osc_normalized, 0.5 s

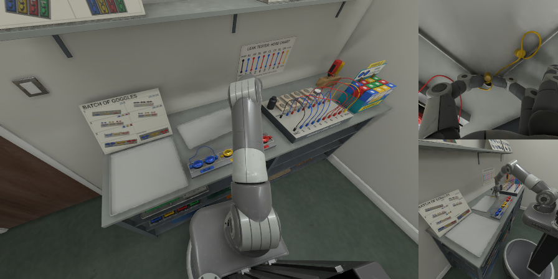R 690 -284 840, 0 0 -100, 83 -56 0, 14, tips 0 -20 158, 30 122 160, 0 17 160, -30 125 157. Base. Camera 14 138 1592, 61 -15 -78, -24 -97 0

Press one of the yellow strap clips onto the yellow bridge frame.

[0.000, 0.000, 0.000, 0.000, 0.000, 0.000, 0.96, 0.000, -0.001, 0.005, 0.000, 0.000, 0.000, 0.000, -0.050, 0.002, 0.000, 0.000, 0.000, 0.000, 0.000, 0.000]
